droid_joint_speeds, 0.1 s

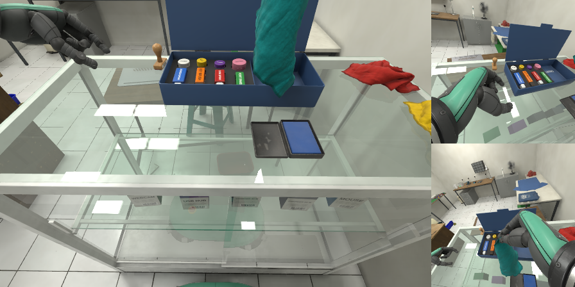R joints 131 55 -81 95 -78 68 -102, 506 -129 405, 16 74 -65, 98 -22 0, 0, tips 9 43 125, 17 48 125, 6 45 63, -10 43 56, -22 42 51. L joints 104 80 -86 106 115 -49 35, 514 241 160, -1 -71 -71, -100 1 0, 30, tips 15 -16 125, 15 -78 126, 6 -44 74, -10 -40 66, -22 -39 59. Torso joints 290. Base. Head 0 44. Camera 116 0 337, 66 0 -75, 0 -100 0

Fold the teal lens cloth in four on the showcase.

[-0.04, -0.17, 0.03, -0.10, 0.06, 0.00, -0.04, 1.00, 0.000, 0.000, 0.000, 0.000, 0.000, 0.000, 0.000, 0.000, 0.000, 0.000, 0.000, 0.000, 0.000, 0.000, 0.000, 0.00, 0.00, 0.00, -0.01, 0.00, 0.00, 0.00, 0.69, 0.000, 0.000, 0.000, 0.000, 0.000, 0.000, 0.000, 0.000, 0.000, 0.000, 0.000, 0.000, 0.000, 0.000, 0.000, 0.000, 0.000, 0.000, 0.00, 0.00, 0.00]
